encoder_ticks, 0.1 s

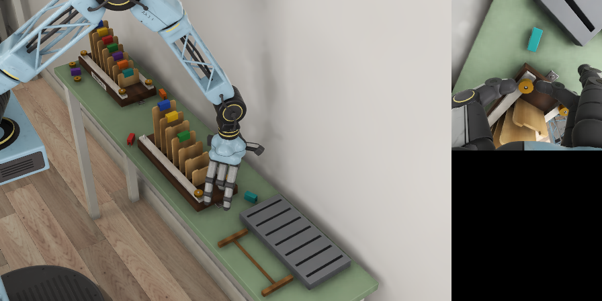R joints 28 45 5 107 -8 28 125, 649 -256 49, 1 0 -100, -78 -62 0, 32, tips 0 -30 157, 30 101 173, 0 26 160, -30 98 174. Torso joints 569. Base. Camera -60 -1420 1284, 40 66 -63, 86 -51 0
2363,2563,2109,3262,1958,2367,3465,32,0,-30,157,30,101,173,0,26,160,-30,98,174,569,0,0,2048

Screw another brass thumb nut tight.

2363,2562,2109,3262,1958,2367,3465,32,0,-29,158,30,119,161,0,26,160,-30,119,161,569,0,0,2048
